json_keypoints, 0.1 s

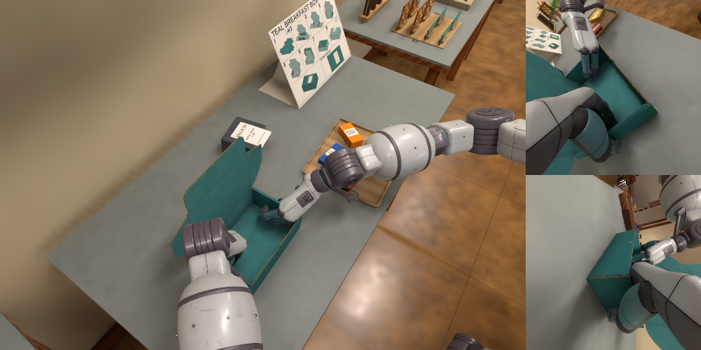R 754 75 26, 67 8 -74, -10 99 1, 4, tips 21 49 151, 29 72 153, 6 74 153. L 725 312 33, 13 33 -94, -19 93 30, 25, tips 22 -38 152, 30 -83 154, 6 -83 154. Base. Camera 375 533 942, 42 -45 -79, -73 -68 1
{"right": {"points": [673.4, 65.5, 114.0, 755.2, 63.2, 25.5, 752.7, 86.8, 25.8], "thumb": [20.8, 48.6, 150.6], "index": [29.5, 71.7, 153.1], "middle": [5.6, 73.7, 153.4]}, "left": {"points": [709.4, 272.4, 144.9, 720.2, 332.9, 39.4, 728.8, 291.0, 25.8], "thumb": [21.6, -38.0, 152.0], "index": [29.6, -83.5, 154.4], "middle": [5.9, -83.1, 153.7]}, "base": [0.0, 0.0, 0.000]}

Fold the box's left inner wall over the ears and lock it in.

{"right": {"points": [675.3, 66.5, 105.5, 756.3, 65.3, 16.3, 754.2, 85.2, 16.4], "thumb": [24.4, 71.9, 141.1], "index": [29.4, 55.6, 146.4], "middle": [6.2, 65.0, 149.4]}, "left": {"points": [710.7, 288.8, 141.0, 724.1, 333.3, 29.7, 728.6, 309.3, 23.5], "thumb": [23.6, -50.6, 149.0], "index": [29.6, -70.0, 151.4], "middle": [5.9, -77.7, 152.7]}, "base": [0.0, -0.2, -0.001]}
